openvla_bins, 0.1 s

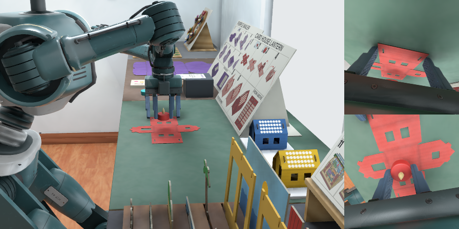R -27 0 1342, 0 95 31, 100 -3 8, 36. L -30 -1 1457, 4 96 -26, 100 -2 7, 89. Base. Camera 462, 0 -95 -31

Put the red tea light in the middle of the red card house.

129 132 129 128 128 128 61 128 128 128 128 128 128 202 128 128 128
